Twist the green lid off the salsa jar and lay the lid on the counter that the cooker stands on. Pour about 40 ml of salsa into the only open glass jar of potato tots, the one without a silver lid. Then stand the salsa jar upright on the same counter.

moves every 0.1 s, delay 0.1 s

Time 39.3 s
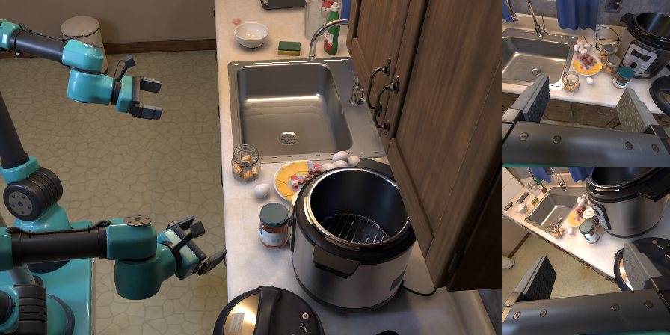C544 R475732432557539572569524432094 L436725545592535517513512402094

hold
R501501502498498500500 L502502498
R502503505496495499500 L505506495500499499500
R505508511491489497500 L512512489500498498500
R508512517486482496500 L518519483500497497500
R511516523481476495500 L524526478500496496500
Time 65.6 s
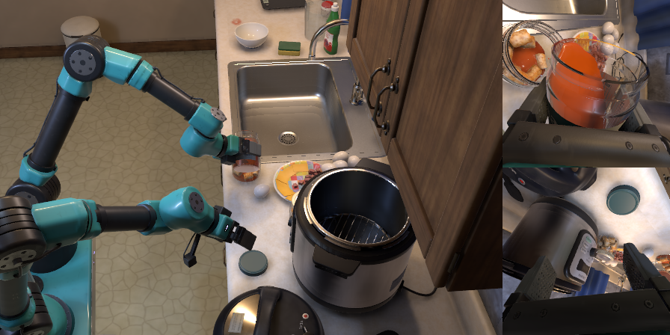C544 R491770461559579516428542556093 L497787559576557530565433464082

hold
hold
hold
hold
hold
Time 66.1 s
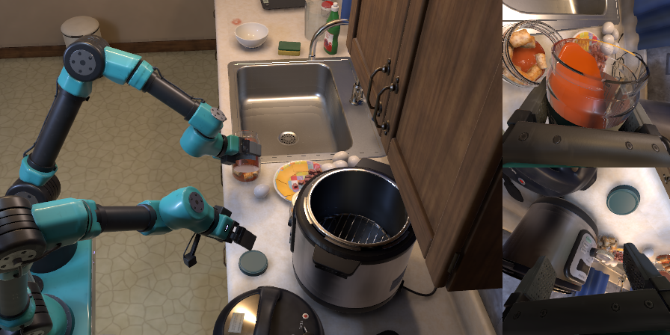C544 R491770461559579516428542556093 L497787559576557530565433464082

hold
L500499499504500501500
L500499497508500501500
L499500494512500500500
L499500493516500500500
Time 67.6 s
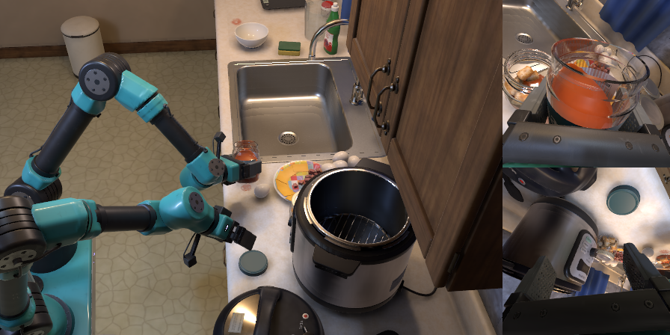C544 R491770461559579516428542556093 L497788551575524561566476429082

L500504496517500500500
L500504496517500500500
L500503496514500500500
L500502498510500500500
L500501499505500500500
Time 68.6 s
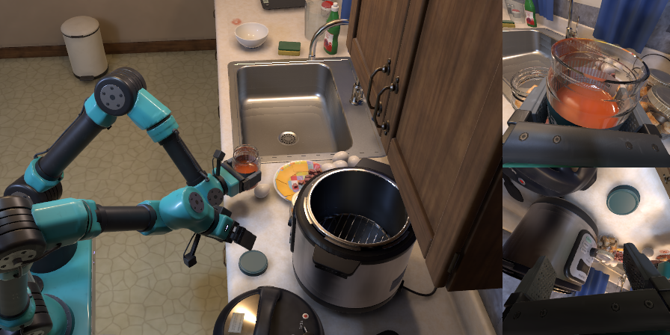C544 R491770461559579516428542556093 L497791549575504566566500425082

hold
hold
hold
hold
hold
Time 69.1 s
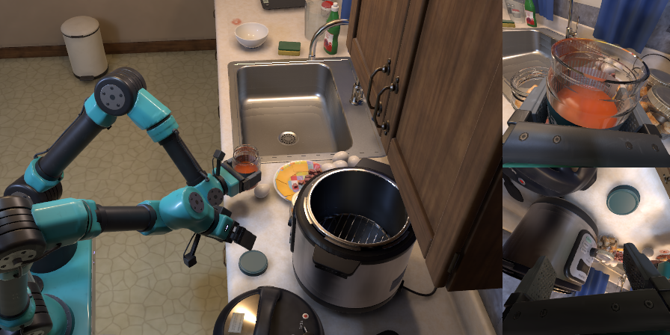C544 R491770461559579516428542556093 L497791549575504566566500425082

hold
hold
hold
L502500493500501500500
L504500484500503500500
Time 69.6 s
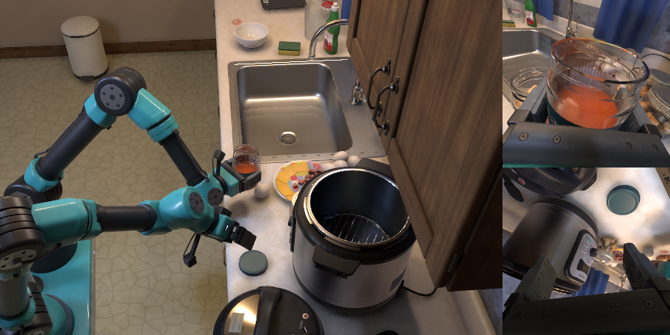C544 R491770461559579516428542556093 L497791549575504565566500424082

L507500472500506500500
L509501462500508500500
L511501456500510500500
L511501454500510499500
L510504455500509499500
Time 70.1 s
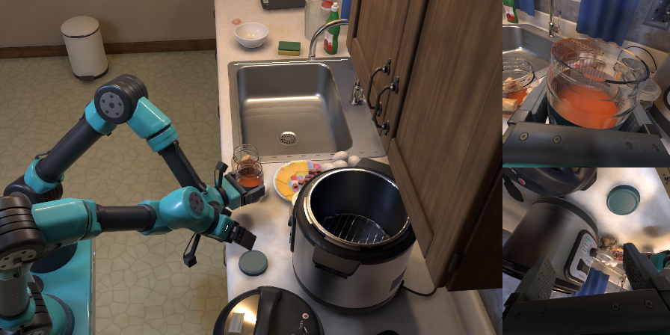C544 R491770461559579516428542556093 L502792530584504555555500416082

L510508458501508500500
L509516464501506500500
L506523471500504500500
L505526479
L503525485
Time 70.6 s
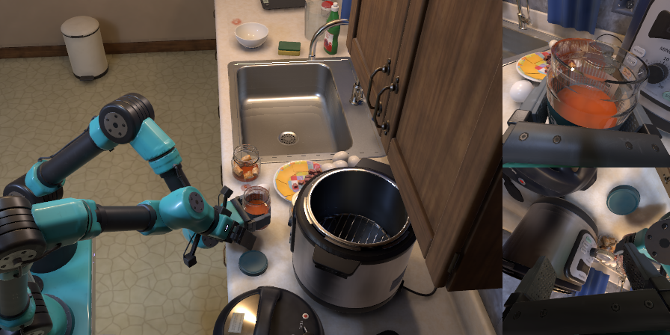C544 R491770461559579516428542556093 L507800511589503545545500411082

L502520492
L501515496
L500509499
L500505500
hold
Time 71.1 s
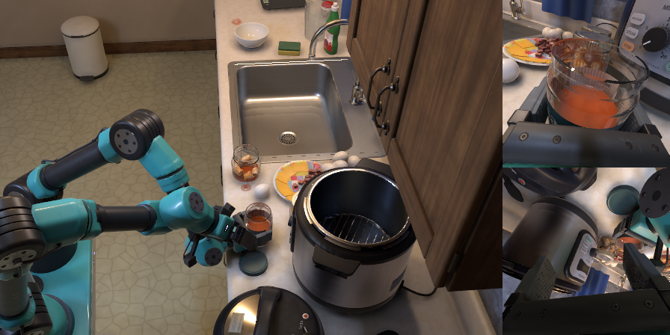C544 R491770461559579516428542556093 L508809507589503545545500411082

hold
L500500500
hold
hold
hold
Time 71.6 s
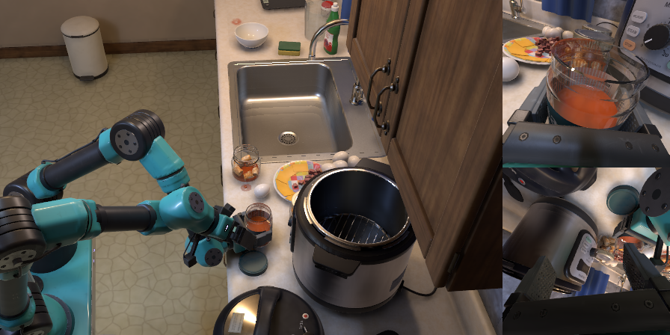C544 R491770461559579516428542556093 L508809507589504545545500411082

L500501500500500500512
hold
hold
hold
L499500500
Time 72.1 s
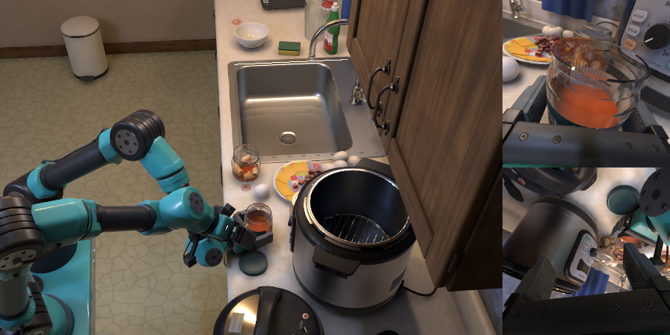C544 R491770461559579516428542556093 L508809507589504545545500411094

L495499498
L490498495
L483497491
L476496488
L472493486499500501500
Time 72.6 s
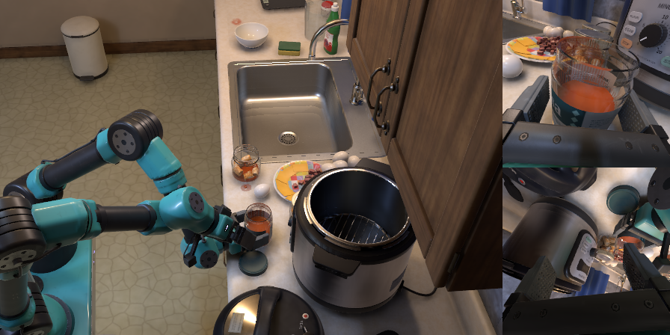C544 R491770461559579516428542556093 L503809505589504545545500411094

L473488487499500503500
L475478488497500506500
L479469490496499509500
L482464491495500511500
L484465492494500511500
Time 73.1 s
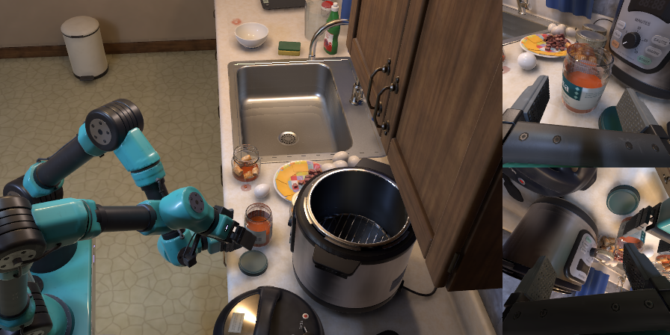C544 R491770461559579516428542556093 L489797498588515545545500411094

L488473494495500509500
L493483496497500506500
L498492498
hold
L500500500
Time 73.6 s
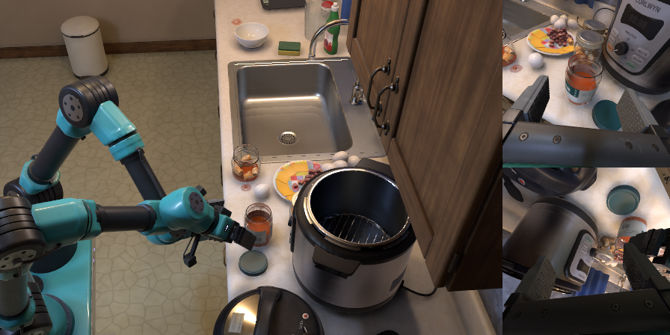C544 R491770461559579516428542556093 L484787495586527543545500411094

hold
hold
hold
hold
hold
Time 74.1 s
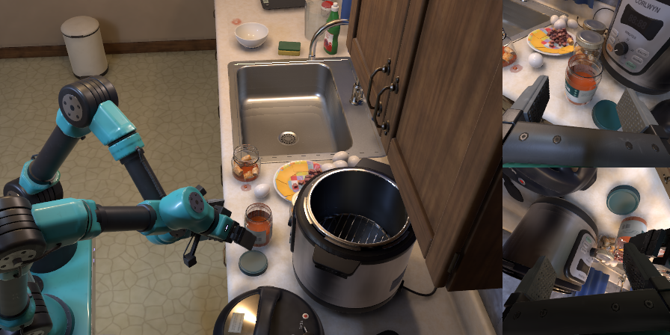C544 R491770461559579516428542556093 L484787495586527543545500411094

hold
hold
hold
hold
hold
